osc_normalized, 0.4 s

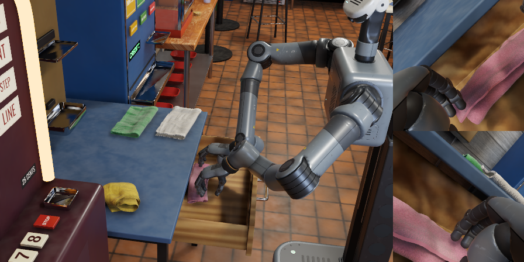R 543 -105 660, 38 -10 -92, 89 -23 40, 32, tips 16 23 123, 26 71 125, 6 71 125, -15 71 121. L 508 100 690, 4 2 -100, -99 13 -4, 32, tips 17 -23 124, 26 -71 124, 6 -71 124, -15 -71 121. Base. Camera 403 1498 1705, 10 -87 -48, -99 -14 3

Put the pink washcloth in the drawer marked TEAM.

[0.002, 0.000, -0.001, 0.000, 0.000, 0.000, 0.55, 0.000, 0.036, 0.000, -0.005, -0.032, 0.000, 0.000, -0.039, 0.000, 0.009, -0.042, 0.000, 0.000, 0.000, 0.000, 0.000, 0.000, 0.000, 0.33, 0.000, 0.000, 0.000, 0.000, 0.000, 0.000, 0.000, 0.000, 0.000, 0.000, 0.000, 0.000, 0.000, 0.000, 0.000]
